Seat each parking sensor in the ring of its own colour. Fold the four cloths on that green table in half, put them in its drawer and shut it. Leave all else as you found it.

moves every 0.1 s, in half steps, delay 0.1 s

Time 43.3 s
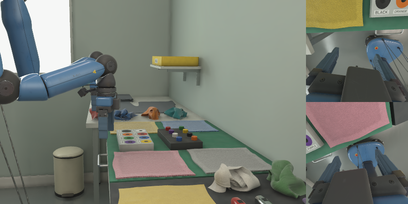C509 R460570505500600500494500400094e395525460 L435567607500600500494500400094e379533555

hold
R500494500 L500494500
R500482500e500482500 L500482500e500482500
R500466500e500464500 L500466500e500464500
R500454500e500456500 L500454500e500456500
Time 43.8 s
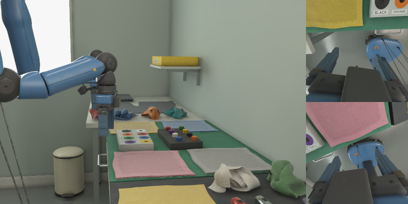C509 R461567505500600500494500400094e395524461 L435564607500600500494500400094e379532555

R497446500e501458502 L499446498e502458503
R497452500e500460500 L500452500e501460502
R500460500e500460500 L500460500e500460500
R500462500e500460500 L500462500e500460500
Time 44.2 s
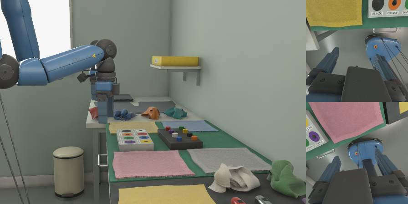C509 R460557504500600500494500400094e395514461 L435553607500600500494500400094e380522556

R500460500e500460500 L500460500e500460500
R500468500e499460498 L499466498e499460498
R500482500e499468498 L499480498e495468496
hold
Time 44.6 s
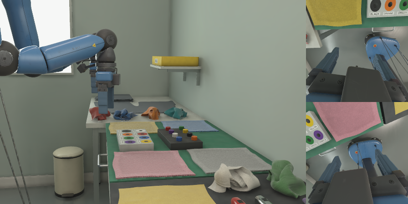C509 R460549505500600500494500400094e395505461 L435546607500600500494500400094e380513556

L500500500
hold
hold
R500494500500498497500 L503494500500500497500
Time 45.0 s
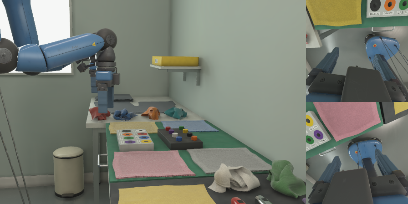C509 R460549505500600500494500400094e395504460 L435546607500600500494500400094e379512555

R506468501502490489500 L516474498502494489500
R510444503503484480500 L531452492503490480500
R511432502503480478500 L537440490502488476500
R511430502503478478500 L538438491501488474500
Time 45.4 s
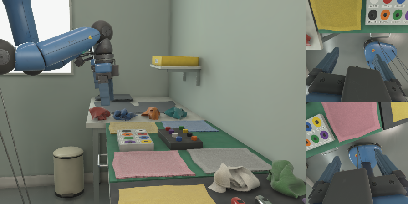C509 R462541505510599502502502400094e393504460 L439539606510599502499502400094e379512555

R512432503502478476500 L540438493499488476500
R514432505502478476500 L541438492500488477500
R514432505503480478500 L540436490500488477500
R514432505503480478500 L537434490500488477500
